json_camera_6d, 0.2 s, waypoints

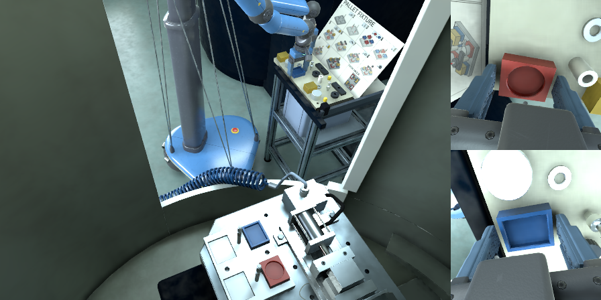R 348 -385 1698, 0 63 77, 92 -30 25, 74. L 399 -507 1795, 0 63 77, -92 30 -25, 74. Base. Camera 1252, 0 -63 -78
{"right": {"position": [0.348, -0.385, 1.698], "rotation": [-0.392, -0.712, 0.583, 0.920, -0.304, 0.247], "gripper": 0.074}, "left": {"position": [0.399, -0.507, 1.795], "rotation": [0.391, 0.711, -0.584, -0.920, 0.304, -0.247], "gripper": 0.074}, "base": [0.000, 0.000, 0.000]}

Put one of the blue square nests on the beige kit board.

{"right": {"position": [0.348, -0.386, 1.696], "rotation": [-0.391, -0.713, 0.582, 0.920, -0.305, 0.245], "gripper": 0.074}, "left": {"position": [0.399, -0.508, 1.794], "rotation": [0.391, 0.711, -0.585, -0.920, 0.304, -0.246], "gripper": 0.074}, "base": [0.000, 0.000, 0.000]}
